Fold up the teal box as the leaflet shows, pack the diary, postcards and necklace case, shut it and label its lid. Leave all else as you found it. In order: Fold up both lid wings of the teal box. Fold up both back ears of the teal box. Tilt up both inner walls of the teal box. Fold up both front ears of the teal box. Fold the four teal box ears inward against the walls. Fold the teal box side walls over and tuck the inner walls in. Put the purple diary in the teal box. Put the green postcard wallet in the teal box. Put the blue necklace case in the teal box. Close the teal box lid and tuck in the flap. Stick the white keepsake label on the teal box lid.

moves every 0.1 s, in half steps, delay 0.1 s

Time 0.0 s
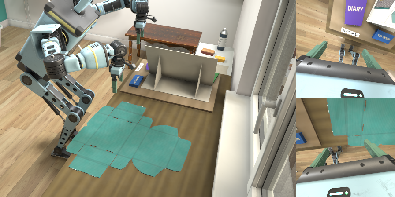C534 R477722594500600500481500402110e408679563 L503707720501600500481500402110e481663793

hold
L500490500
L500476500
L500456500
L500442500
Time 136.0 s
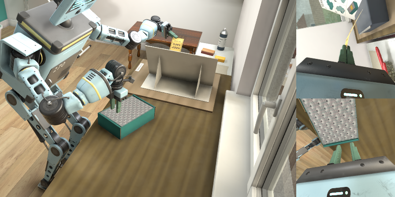C534 R479722541500600500575500434028e421693497 L566706740570521432512591541000e491704709

B496493508
B495488512
B493484515
B492481518
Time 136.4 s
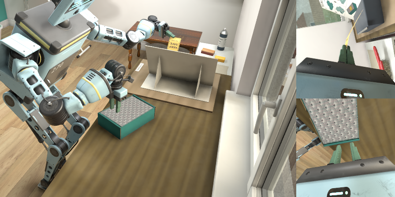C534 R478722541500600500577500436028e422693496 L560706742572521434511591541000e487704710

B490478522
B489475525
B488472528
B487469530
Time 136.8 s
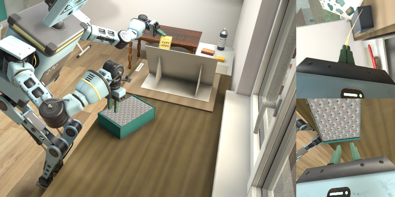C534 R476722540500600500581500442028e423693492 L544706747576521439508591541000e474704709

B486467532
B485465534
B484463536
B484462538
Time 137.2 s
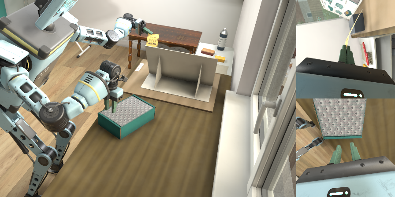C534 R473722539500600500587500450028e425693486 L520706751582521447504591542000e454704707

B484462538
B484461539
B484461539
B483461538
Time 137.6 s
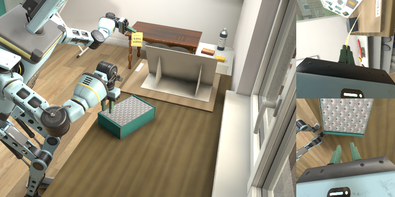C534 R470722538500600500592500460028e428693479 L491706754588521457499591542000e432704702

B483462537
B484463537
B486465535
B486467533
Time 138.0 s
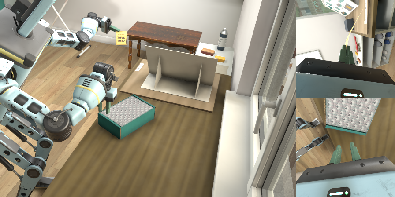C534 R466722536500600500596500471028e431693473 L463706753592521467494591542000e410704695

B487469530
B488472528
B489475525
B490478522
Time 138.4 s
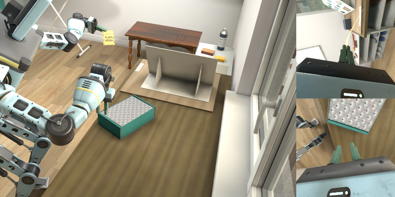C534 R464722534500600500598500480028e435693468 L441706750595521476490591541000e393704687

B491481519
B493484515
B495488512
B496492508
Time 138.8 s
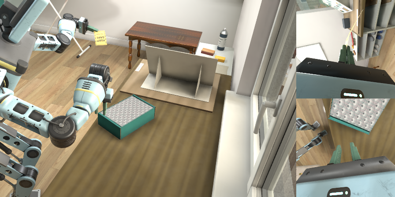C534 R463722532500600500599500485028e438693465 L429706747596521481488591541000e382704681

hold
hold
hold
hold
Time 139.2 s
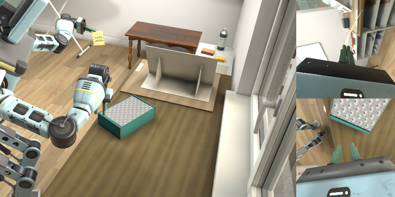C534 R462722533500600500599500486028e438693464 L426706747596521482488591540000e380704680

hold
hold
hold
L502502500502500500500
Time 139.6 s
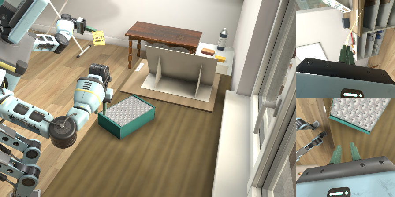C534 R462722532500600500599500486028e438693464 L426706746596521482488591540000e380704680

L511512496513500505500
L520524490526500511500
L534532482542500514500
L541534479558502517500
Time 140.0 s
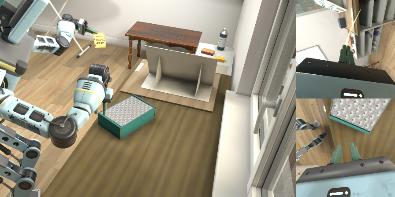C534 R462722532500600500599500486028e438693464 L429710745595529486483583553000e381707678

L546534474572506520500
L544530470581510522500
L543520467583516522500
L539510467583520522500
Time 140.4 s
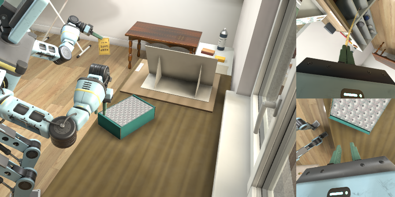C534 R462722532500600500599500486028e438693464 L439716739588547502477539589000e386717667

L535500466583524522500
L533492466583526522500
L533482464584528520500
L534476460582530520500
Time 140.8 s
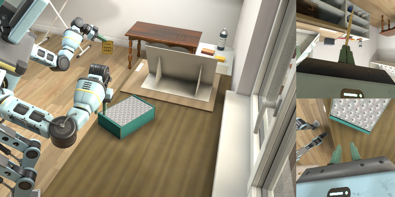C534 R462722532500600500599500486028e438693464 L447716732582554520493475597000e384727659

L532470459580532519500
L531464457580534519500
L531458453580534519500
L534456449578534519500e464510518
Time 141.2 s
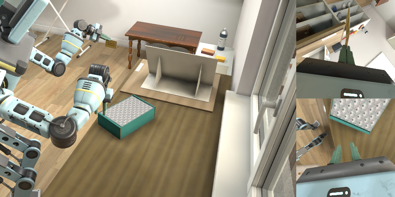C534 R462722533500600500599500486028e438693464 L454708722580550533520425563000e377733657

R506500499500502500500 L535454446576534517500e465502524
R514498501500504500500e503484496 L531452443572534516500
R522498502500506500500e506476501 L532448439574532516500
R526498501500508500500e506480503 L533448435574532516500
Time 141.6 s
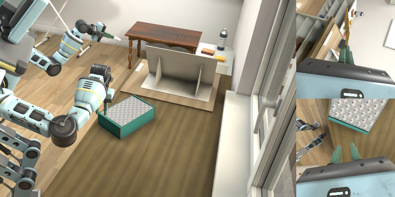C534 R464722533500600500599500484028e438692464 L461698710583539539540409506000e370734661

R528498501500508500500e505482505 L531450431572534516500
R528496501500508500500e505480505 L530450426572534516500
R528496501500510500500e505482505 L531450422573532514500
R528496501500510500500e505482505 L529454422571530511500
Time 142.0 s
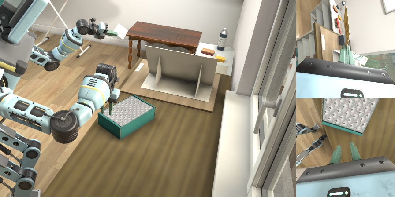C534 R470721533500600500598500478028e440687465 L468687694588528537545428447000e366730669

R528498501500508500500e505482507 L528456418573530512500
R528496501500508498500e505482507 L526456415573530514500
R528498501500508498500e503482505 L525460411571528513500
R528498501500508500500e504482509 L523466409573528512500
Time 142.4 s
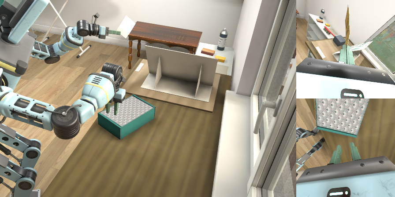C534 R477721533500600500596500471028e441683467 L474678676594518530534473410000e367721676

R529498499500508500500 L524468407573528510500
R528498501500510500500 L522474404573528512500
R528498501500510500500 L521478402575526512500
R529496499500508500500 L520484404575524512500
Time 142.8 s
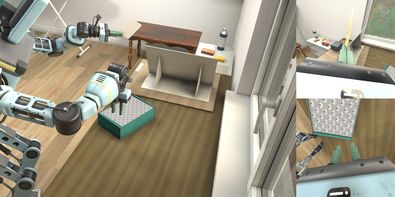C534 R483720533500600500594500465028e442681469 L479672655597512520516528405000e373712679

R528496501500508498500 L519492402575524512500
R528498501500508498500 L519498402575522512500
R522498500500506500500 L519506402573520512500
R516498501500504500500 L519514400573518512500
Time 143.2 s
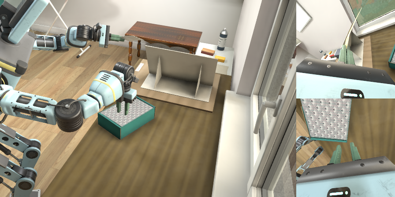C534 R489720533500600500591500459028e443680473 L483670634599512511497576435000e383704678

L517524399575518514500
L517532401572514516500e560466461
R500500500 L515544397570510517500
L515552399566508519500
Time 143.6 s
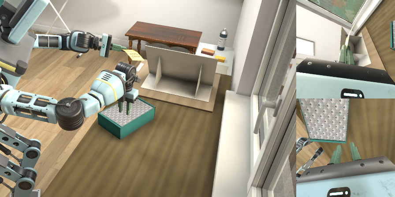C534 R490719533500600500591500458028e443679474 L487676613598518508483597485000e395698670

L510564396563504522500
L503570397559498521500
L495576395551494522500
L486578400541490520500e550500387
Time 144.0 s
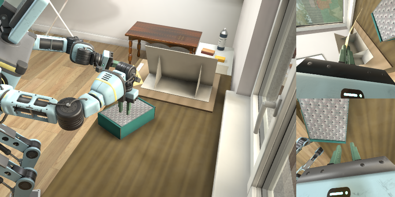C534 R490719533500600500591500458028e443679474 L488691590594528518468590530000e410694653

L478572412532488516500e537504393
L473562426522486512500
L473548440514486511500
L478534455511490508500
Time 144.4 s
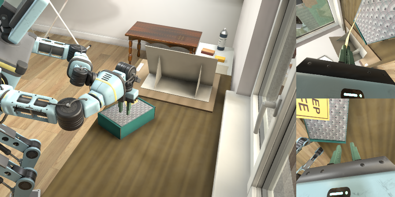C534 R490719533500600500591500458028e443679474 L484705572588532534455577544000e418696630

L486518475
L495508493502498500500
hold
hold
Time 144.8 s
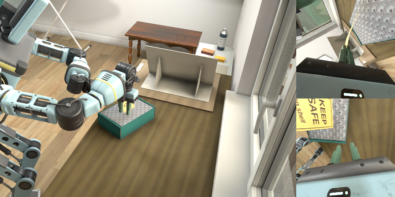C534 R490719533500600500591500458028e443679474 L481709568586533539451574545000e418697621

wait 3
L505508497
L507518493496500497500
L512528488495500495500
L512534488495498495500
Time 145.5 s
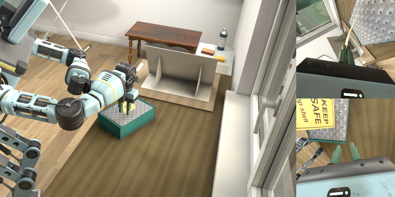C534 R490719533500600500591500458028e443679474 L482711567586533538452575545000e418698621

L505538495
R502502502500502500500 L497540504502500500500
R504510521500504500500 L492542509504500503500
R506520542500506500500 L490542510502500502500
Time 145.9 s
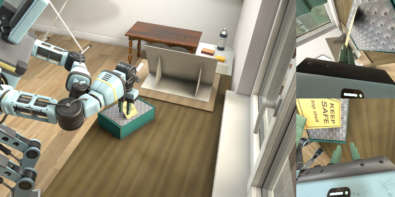C534 R490719533500600500591500458028e443679475 L483719566587532538453577543000e417703619

R510532565500508500500 L490542510501500504500
R513540580500508500500 L490540510
R512544578500508500500 L490532508502500502500
R508546567500508500500e497506569 L493522505
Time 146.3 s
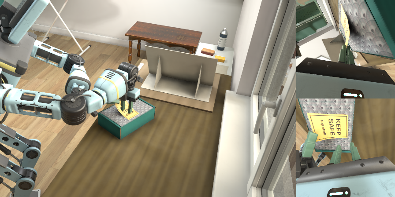C534 R493726546500600500588500453028e444682487 L481728568586533539451575544000e415707621

R504546545e495510546 L496510501502500500500
R501542527 L498504502
R500538512
R501526504 L500498500500500500516
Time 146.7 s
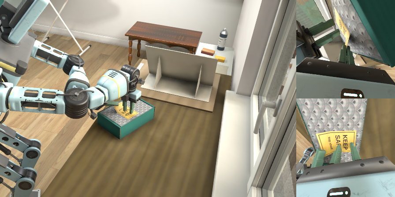C534 R494736557499600499587500450028e444684499 L480731569586533539451575545000e414709621

R500514502
hold
hold
L497498504
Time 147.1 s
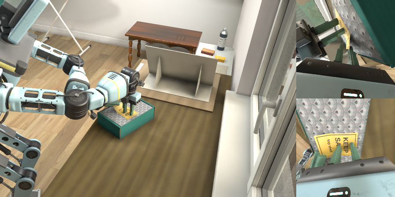C534 R494738557500600500587500450028e443686499 L481731569586533539451575545016e414709621

L490486512e504488513
L481474523500500500534
L478466541
L479466557
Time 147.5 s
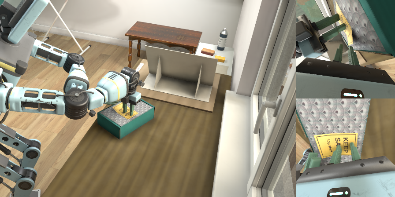C534 R494738557500600500587500450028e443685499 L478727571586533539451575545026e414707625

L480464572
R498506502 L482466574
R495494503 L486472564
R488482510 L491482547
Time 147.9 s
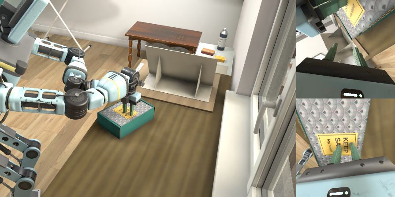C534 R494738557500600500587500450028e443686499 L473720585586533539451575545050e412704639

R470480527 L496490524
R454494540 L499496506
R461514533
R483526515
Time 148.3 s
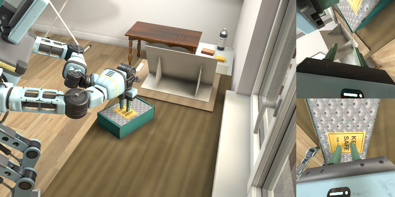C534 R488736563500600500587500450028e443686500 L472717591586533539451575545050e410703645

R497520504
R500504500
R500482500
R500456498500500500540
